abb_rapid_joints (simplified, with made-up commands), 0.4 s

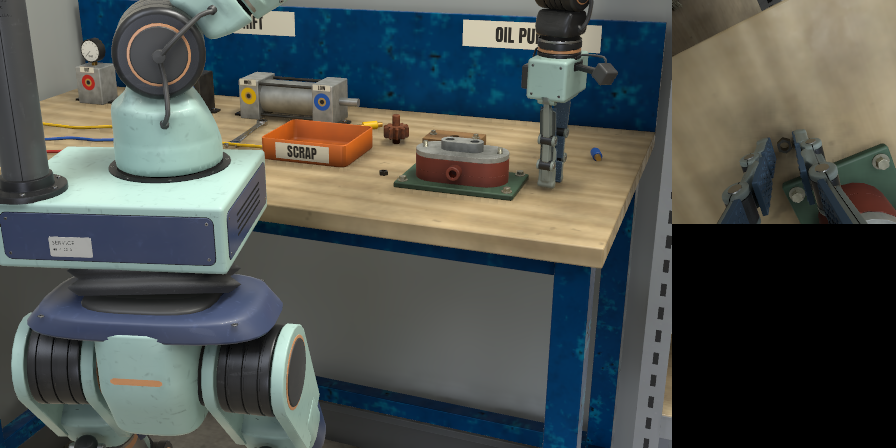R joints 73 55 31 76 -29 57 -103, 379 -492 25, 1 1 -100, -91 42 -1, 21. Torso joints 357. Camera -1048 -367 487, 92 14 -36, 14 -99 -2
MoveAbsJ [73.0,54.6,30.7,75.6,-28.7,57.3,-102.7], v10, fine, tool0;
g_MoveTo 21.2;
Set_torso [357.1];

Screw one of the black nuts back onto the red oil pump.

MoveAbsJ [72.9,54.9,30.6,75.6,-28.8,57.0,-102.6], v10, fine, tool0;
